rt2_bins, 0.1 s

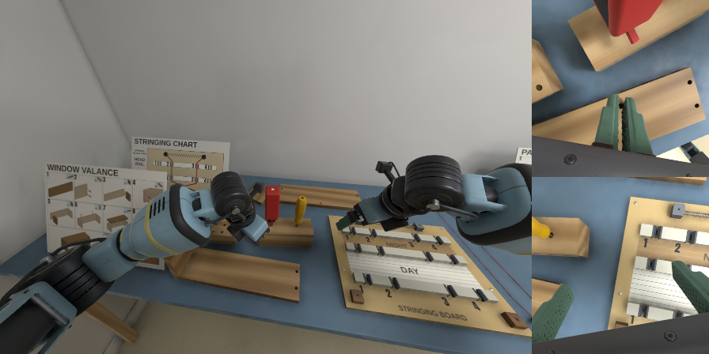R 449 -290 183, 42 6 -91, 14 -99 0, 110. L 477 -11 116, 19 -22 -96, -75 -66 0, 6. Base. Camera 159 -9 546, 82 -8 -57, -10 -99 0

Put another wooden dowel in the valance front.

0 128 128 128 128 128 128 0 116 116 124 128 128 124 254 128 128 128
